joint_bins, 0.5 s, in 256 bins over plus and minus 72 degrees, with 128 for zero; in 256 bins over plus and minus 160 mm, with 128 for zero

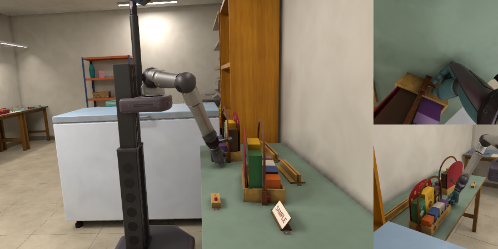R joints 52 95 32 97 15 2 39, 461 34 38, 33 89 -31, 2 -34 -94, 0, tips 15 36 124, 16 59 126, 7 44 70, -10 40 62, -21 39 56. Torso joints 894. Base. Camera 386 -1546 523, -9 98 -17, 100 8 -5

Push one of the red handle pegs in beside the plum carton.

130 131 128 131 127 123 126 0 128 132 127 129 123 128 128 128 128 128 128 128 128 128 128 128 128 128 128
